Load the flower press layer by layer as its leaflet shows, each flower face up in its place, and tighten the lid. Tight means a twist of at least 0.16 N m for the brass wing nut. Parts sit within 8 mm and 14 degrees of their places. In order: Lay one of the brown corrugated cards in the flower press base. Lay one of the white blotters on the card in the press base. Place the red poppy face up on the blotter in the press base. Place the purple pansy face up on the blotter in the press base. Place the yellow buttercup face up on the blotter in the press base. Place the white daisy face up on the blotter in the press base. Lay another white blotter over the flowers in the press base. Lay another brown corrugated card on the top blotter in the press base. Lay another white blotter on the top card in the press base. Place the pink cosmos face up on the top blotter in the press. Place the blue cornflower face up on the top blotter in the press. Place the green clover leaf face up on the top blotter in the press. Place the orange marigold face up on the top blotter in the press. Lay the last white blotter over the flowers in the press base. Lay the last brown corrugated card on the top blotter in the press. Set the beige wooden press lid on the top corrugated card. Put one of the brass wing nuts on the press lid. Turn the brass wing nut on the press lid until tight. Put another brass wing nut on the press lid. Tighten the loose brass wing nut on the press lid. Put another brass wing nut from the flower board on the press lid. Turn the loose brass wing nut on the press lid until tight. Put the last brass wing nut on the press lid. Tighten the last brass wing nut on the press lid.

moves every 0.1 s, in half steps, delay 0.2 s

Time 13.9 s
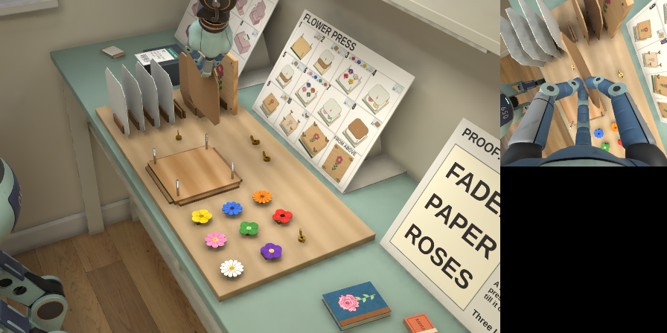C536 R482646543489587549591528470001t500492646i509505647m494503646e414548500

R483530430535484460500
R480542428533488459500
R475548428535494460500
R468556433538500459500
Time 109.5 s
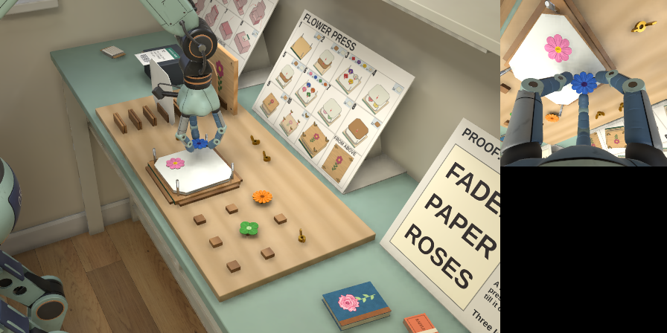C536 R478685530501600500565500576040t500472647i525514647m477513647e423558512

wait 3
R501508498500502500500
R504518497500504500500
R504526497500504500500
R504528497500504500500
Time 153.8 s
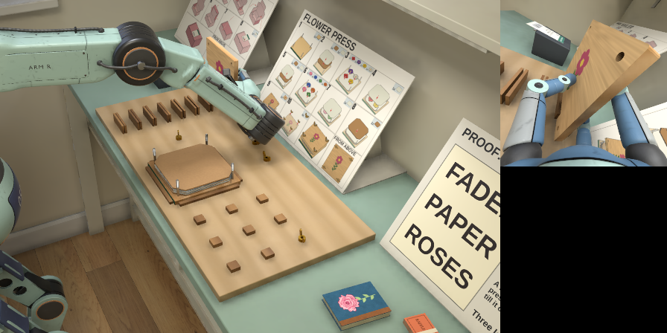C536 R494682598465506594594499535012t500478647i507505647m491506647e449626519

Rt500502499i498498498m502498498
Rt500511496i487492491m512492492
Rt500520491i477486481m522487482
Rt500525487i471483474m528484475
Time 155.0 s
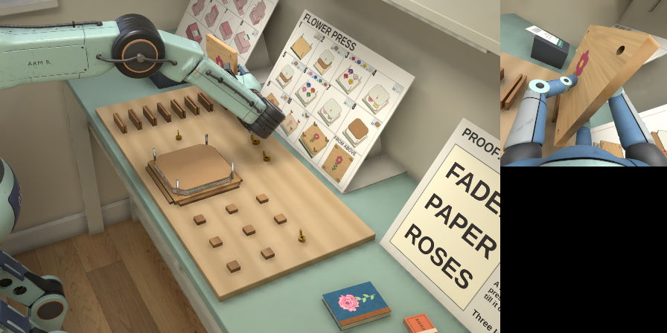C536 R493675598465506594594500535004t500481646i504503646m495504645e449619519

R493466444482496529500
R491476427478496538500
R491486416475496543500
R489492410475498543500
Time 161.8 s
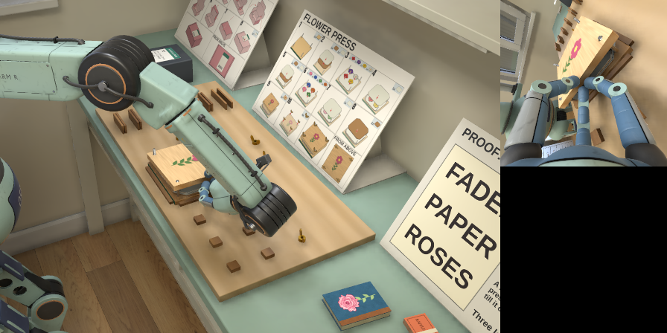C536 R486690498454539580521592467005t500486645i508504646m491504645e450612469

Rt500495502i508507501m493506501
Rt500495502i508506501m493506501
hold
Rt500498501
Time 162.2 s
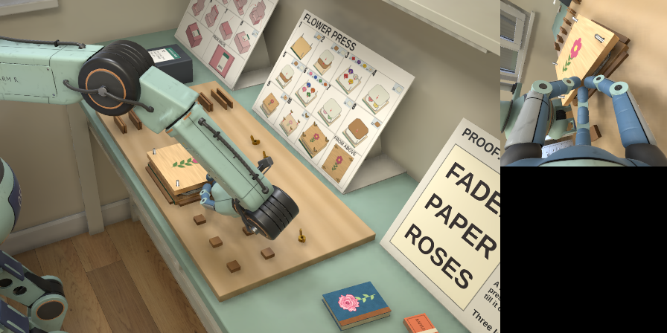C536 R487691498454539580521592467014t500484645i513507646m487507646e450613468

Ri501501500
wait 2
R501488498
R504474497t500503500i497498500m503498500
R507450499497498496500t500503499i496498499m504498499
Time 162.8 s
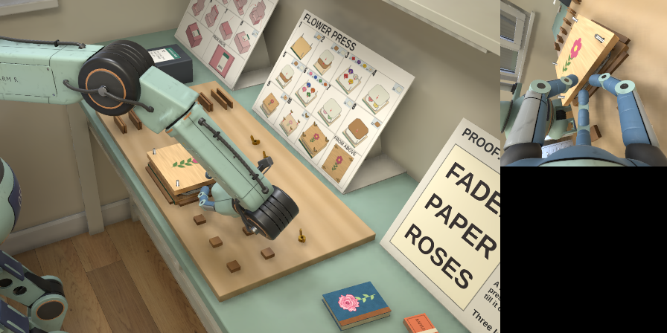C536 R487690498454539580521592467020t500482647i516509646m484509646e450612468

R513434505494494490500t500503500i497498500m502499500
R530438520484486478500t500503498i496498498m504498498
R545456535477480467500t500499500i501500500m499500500
R555472545472474460500t500503499i496498498m504497498
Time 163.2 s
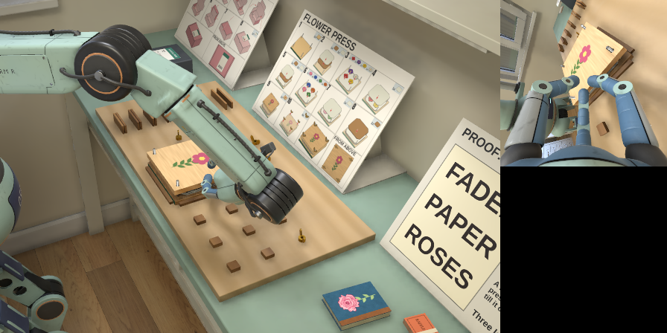C536 R489679498454545577528589465014t500485646i513508646m487508646e449602472

R560482553468470454500t500506498i493496497m508496497
R558490556468470454500t500510496i488493494m512493494
R554498556470468454500t500497501i503502502m497502502
R551506557470466454500t500494503
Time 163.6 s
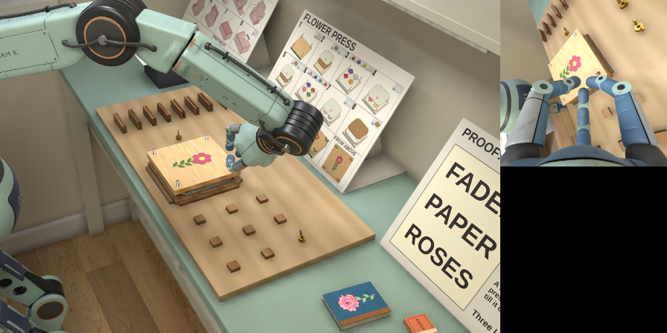C536 R502675507459573555561567456004t500489644i508505644m492505644e448593485

R548512559470464454500
R540522560471462457500
R531532560472458460500
R523542558473456465500
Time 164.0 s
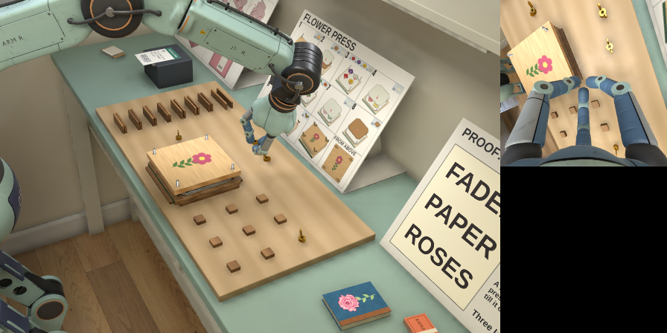C536 R513677519477593527588532466012t500485647i512507646m488507646e446589500

R517546552476458469500
R509538539483468477500
R503526524488478484500
R501514512
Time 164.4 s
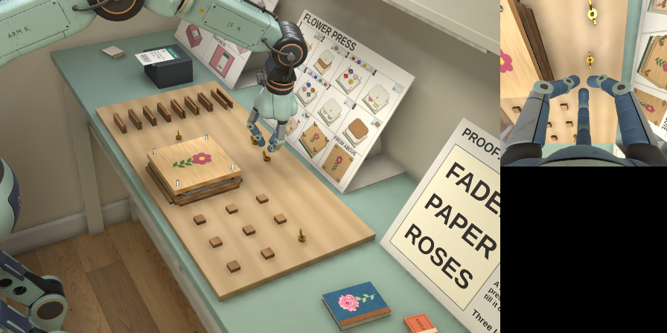C536 R519686530496600504600505492013t500485647i512508646m487507646e444588511

hold
R500500500500500500500
hold
hold
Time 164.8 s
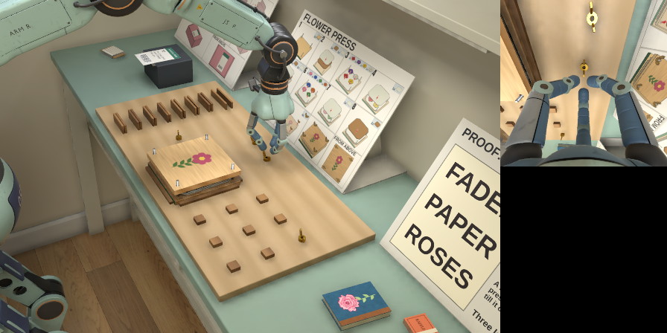C536 R519688533500600500600500499013t500485647i512508646m487507646e443588513

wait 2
R501508498
R502516496
R502524496
R502530496500502500500
R501528498
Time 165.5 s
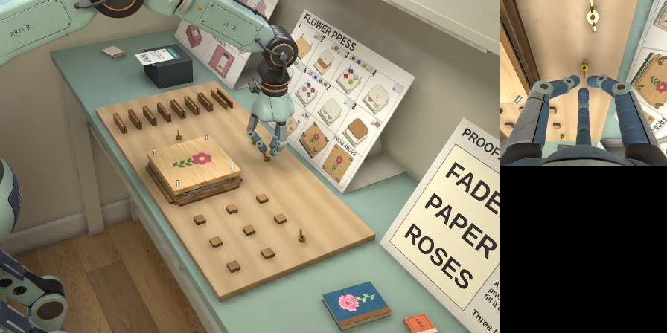C536 R520691532500600500600500499013t500485647i512508646m487507646e444590513

R500522500
R500516500
R500508500
R500504500
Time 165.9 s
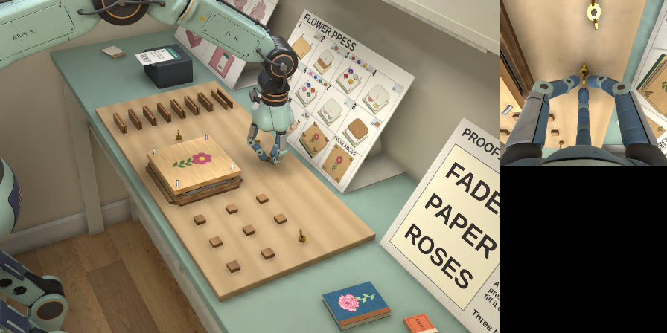C536 R520696532500600500600500498013t500485647i512508646m487507646e445593513

Rt500505500i497498500m504498500
hold
Rt500506500i496497500m504498500
Rt500506500i496497500m504498500
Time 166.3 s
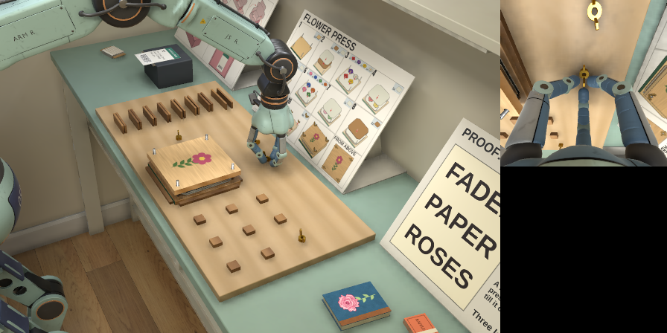C536 R520697532500600500600500498010t500487647i511507646m489507647e445594513

Rt500505500i496498500m504498500
Rt500501500i501500500m504498500
Rt500502499i498498499m501499500
Rt500506497i494496497m504497497
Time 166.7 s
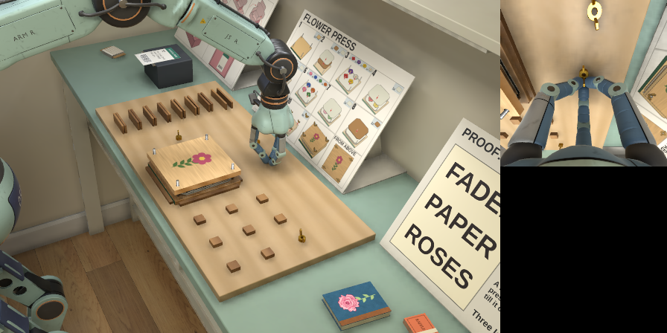C536 R520697532500600500600500498002t500492648i508506647m493505647e445594513

Ri492495496m505497496
Ri494496497m504498497
hold
hold
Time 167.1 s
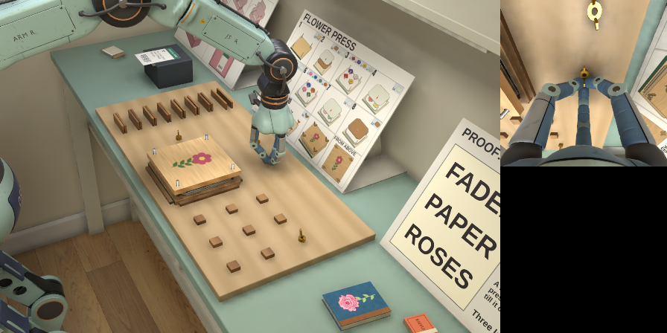C536 R520697532500600500600500498000t500493647i508506647m494503646e445594513

R500488500
R500476500500496500500
R496462498500482500500
R492456494500462500500
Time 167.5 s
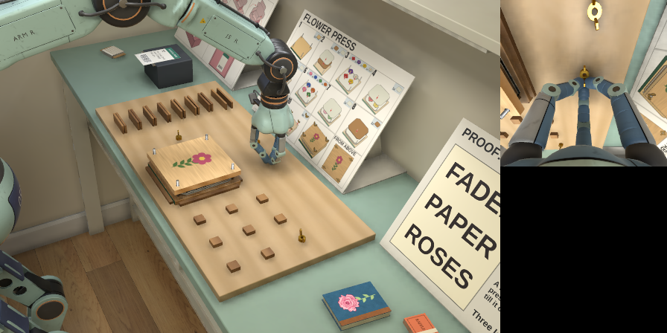C536 R520695532500600500600500499000t500493647i508506647m494504646e445592513

R485458490500432500500
R478468486500406500500i495495496
R477472483502394501500i494494496
R475472482502390501500t500506497i493494496m504498498
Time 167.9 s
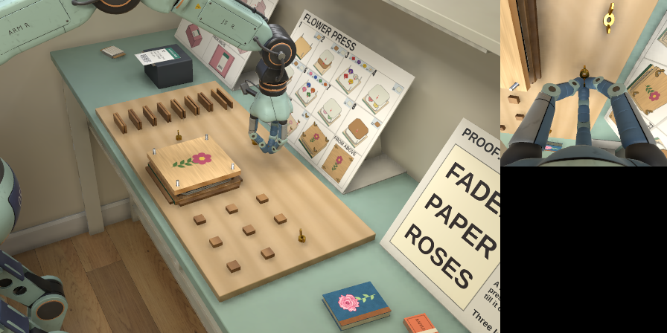C536 R517687530500600500593500537000t500493647i508506647m494504646e441583512

R474472484500388500500i493494496m505498498
R474474484500388500500
R473478483502388501500
R472482480502390501500
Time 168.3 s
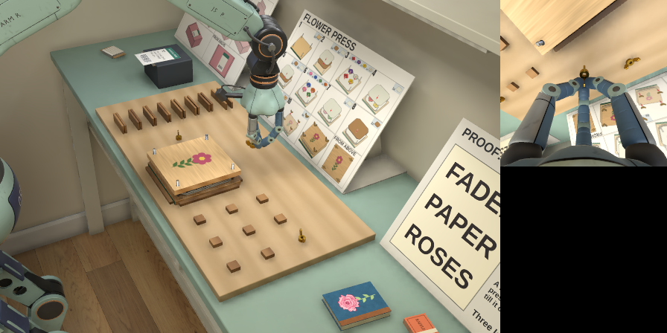C536 R512681527500600500536500593000t500493647i508505647m494504646e437575509

R470486480501390498500
R468490479501392498500
R468492479500392500500
R468492479502392501500
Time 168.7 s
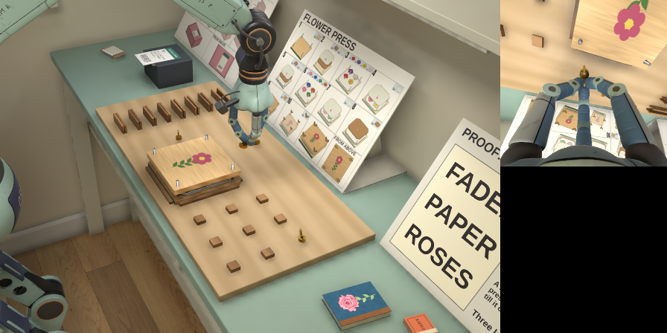C536 R505677523500600501455499589000t500493647i508505647m495504646e433568507

R470492480502398501500
R471492482500406500500
R480494487500432500500
R490496493500460500500
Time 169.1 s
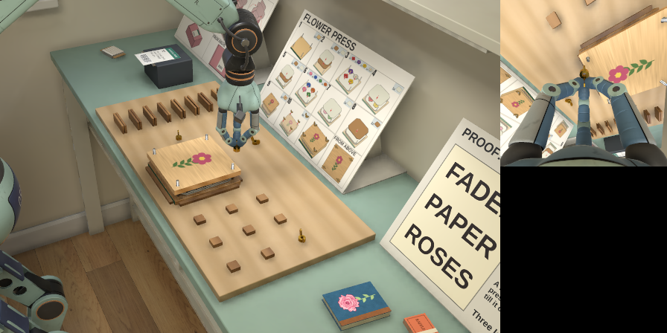C536 R498675518499600501405498531000t500493647i508505647m495504646e429562505

R497500496500482500500i494494496m503498498
R498500499t500505498i495494497m501499499
hold
Rm502499499
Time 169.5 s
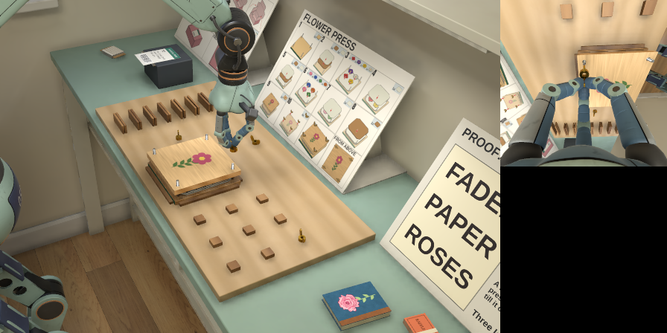C536 R496675517499600500400499505000t500493647i508505647m494504646e428561505

Rt500505497i495494496
hold
hold
R500508500
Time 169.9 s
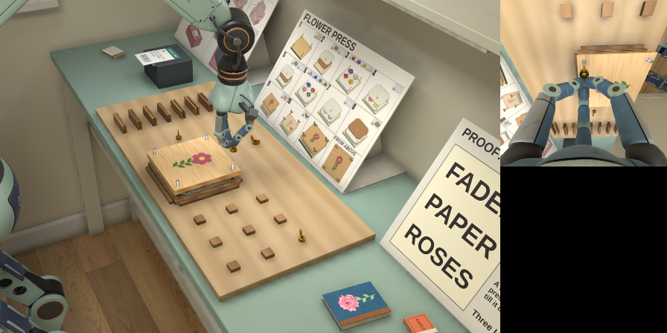C536 R496675517499600500400499505000t500493647i508505647m494504646e428561505

R500516500503500499500
R501526498503502499500
R499532497501502498500
R500528500
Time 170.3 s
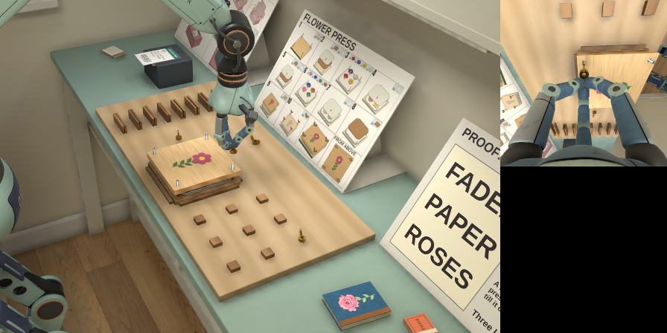C536 R496677517499600501400499505000t500493647i508505647m494504646e429563504

R500518500501500498500
R500510500
R502504501
R501502503
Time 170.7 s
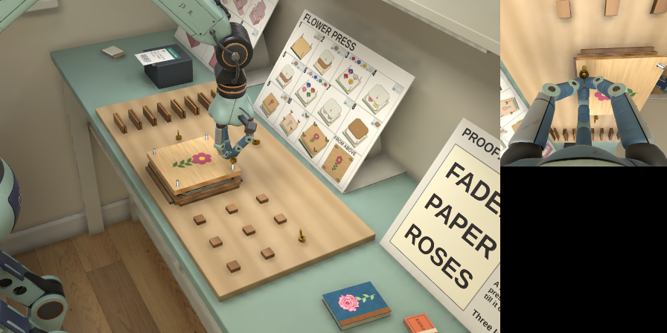C536 R496682516500600502400499506000t500493647i508505647m494504646e431564505

R497502501
hold
R499502497
R502502496
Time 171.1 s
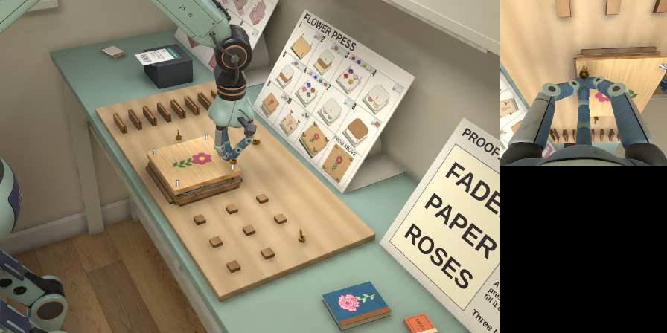C536 R496683517500600502400500506000t500493647i508505647m494504646e431564505

hold
R502500501
R501502503
hold
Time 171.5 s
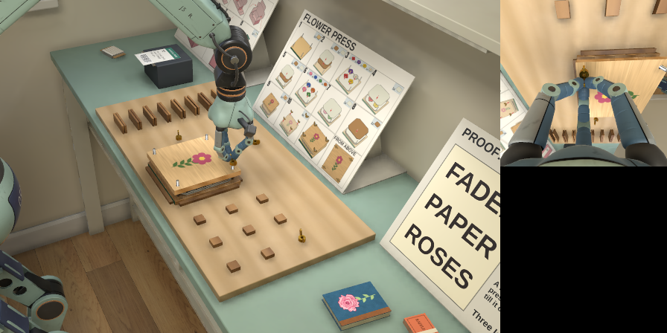C536 R496683516500600502400500506000t500493647i508505647m494504646e431565505

R499502502
R498502499
hold
hold
